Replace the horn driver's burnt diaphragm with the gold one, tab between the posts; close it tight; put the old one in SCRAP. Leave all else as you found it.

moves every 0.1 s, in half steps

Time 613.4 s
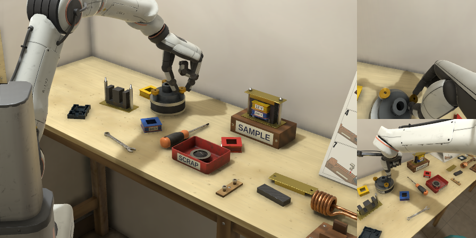C526 R503678678500600500595500531009t521545676i523586678m510564589r485561580l469559572e431586571

hold
R499496497500492500500t502507499i501491498
R499496497500482500500t501502499i500497499
R497496497500462500500t500499500i500501500
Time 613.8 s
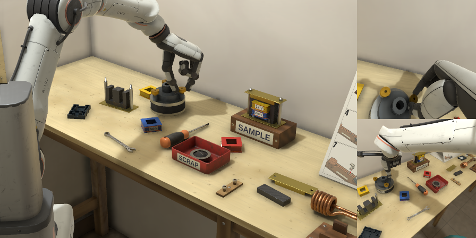C526 R503678678500600500593500537009t522545676i522587678m510563589r485561580l469559572e431586570

R496496499502442501500t499499500i500501500
R499494497502440501500t499498500i500501500
R501494496502448501500t500497500i500501500
R501496498502452501500t500496500i500503499
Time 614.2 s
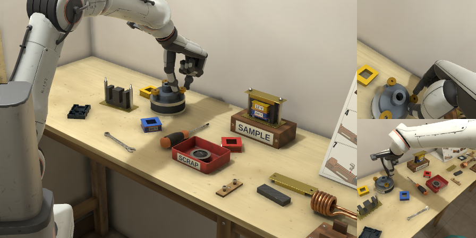C526 R503677678500600499570501572013t521543676i522590679m510563589r485561580l469559572e433583565

R501496498502454501500t500498500
R501496496502456501500t500499500i500503500m500500503r500499502l500499502
R501496496502456501500t500499500m500496506r500500505l501496504
R501498498502454501500i499501500m499499511r501498505l500497508
